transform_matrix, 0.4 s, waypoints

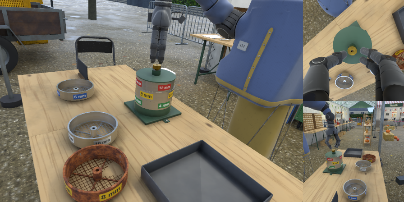R 659 -35 246, 0 1 -100, 53 85 1, 37, tips 0 -30 176, 15 29 178, -15 29 178. Camera 1049 622 445, -45 -76 -46, -88 46 9
matrix: -0.846 0.533 -0.001 0.659 0.533 0.846 0.009 -0.035 0.006 0.008 -1.000 0.246; gripper: 0.037; thumb: 0.000 -0.030 0.176; index: 0.015 0.029 0.178; middle: -0.015 0.029 0.178

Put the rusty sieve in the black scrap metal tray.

matrix: -0.931 0.360 0.061 0.717 0.363 0.931 0.043 0.017 -0.041 0.062 -0.997 0.251; gripper: 0.035; thumb: 0.000 -0.029 0.176; index: 0.015 0.027 0.178; middle: -0.015 0.028 0.178
